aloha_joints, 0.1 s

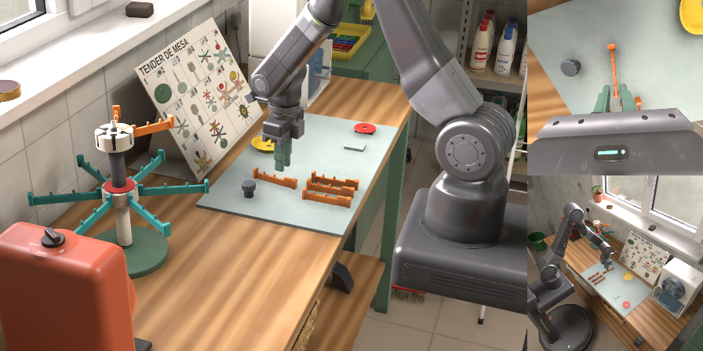R joints 11 44 99 0 36 -2, 481 -146 67, 0 0 -100, -16 -99 -1, 18. Torso joints 537. Base. Camera 2 1255 859, 31 -82 -49, -94 -35 1
[0.190, 0.773, 1.729, 0.008, 0.636, -0.040, 0.17, 0.537, 0.000, 0.000, 0.000]

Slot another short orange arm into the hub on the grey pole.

[0.194, 0.778, 1.732, 0.008, 0.629, -0.044, 0.17, 0.537, 0.000, 0.000, 0.000]
